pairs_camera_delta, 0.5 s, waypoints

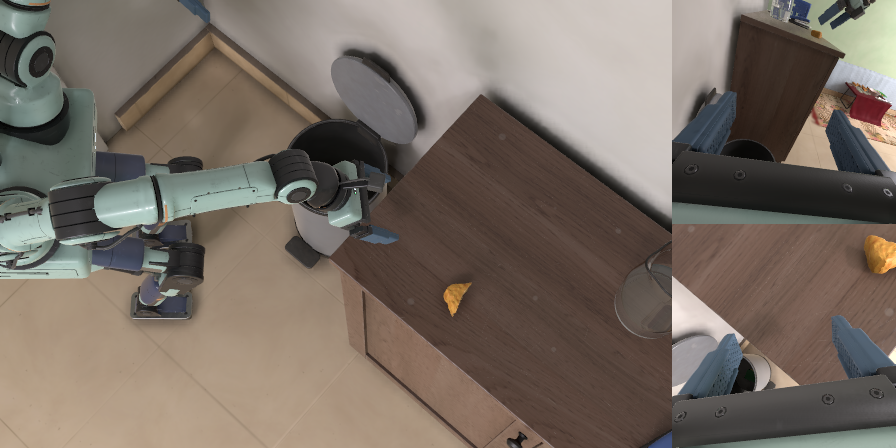R 80 -26 1479, 65 20 73, 11 93 -34, 94. L -219 -440 1741, 72 67 -20, -69 64 -35, 94. Camera 2263, -4 -33 -94

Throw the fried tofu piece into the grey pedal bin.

R: position x=+86 y=+108 z=-49 rotation rx=+1.2 ry=+13.5 rz=+2.5 | L: position x=+0 y=+0 z=+0
